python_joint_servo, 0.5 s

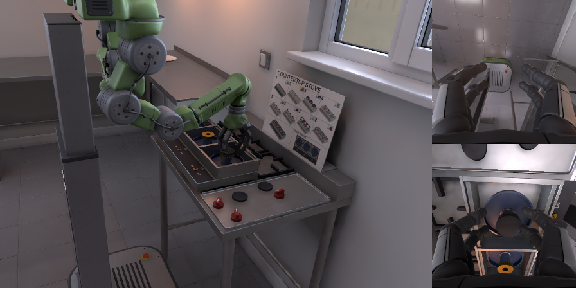R joints -7 -28 75 67 116 153 -61, 440 -153 127, 0 0 -100, -100 -6 0, 58, tips 18 -37 146, 18 37 146, -18 37 146, -18 -37 146. L joints 88 -57 81 89 120 148 -145, 90 454 121, 0 0 -100, 100 6 0, 60, tips 18 38 147, 18 -38 146, -18 -38 146, -18 38 146. Torso joints 754. Base. Camera -189 -1215 728, 41 80 -43, 90 -44 5
right.servo_j([-0.119, -0.486, 1.316, 1.171, 2.024, 2.668, -1.057])
right.gripper.move(0.058)
right.move_thumb(0.018, -0.037, 0.146)
right.move_index(0.018, 0.037, 0.146)
right.move_middle(-0.018, 0.037, 0.146)
right.move_ring(-0.018, -0.037, 0.146)
left.servo_j([1.535, -0.991, 1.409, 1.546, 2.096, 2.579, -2.523])
left.gripper.move(0.060)
left.move_thumb(0.018, 0.038, 0.147)
left.move_index(0.018, -0.038, 0.146)
left.move_middle(-0.018, -0.038, 0.146)
left.move_ring(-0.018, 0.038, 0.146)
torso.move(0.754)
base.move(0.000, 0.000, 0.000)

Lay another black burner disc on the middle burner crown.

right.servo_j([0.154, -0.200, 1.157, 0.979, 2.145, 2.516, -1.205])
right.move_index(0.018, 0.038, 0.146)
left.move_index(0.018, -0.039, 0.147)
left.move_middle(-0.018, -0.039, 0.147)
left.move_ring(-0.018, 0.039, 0.147)
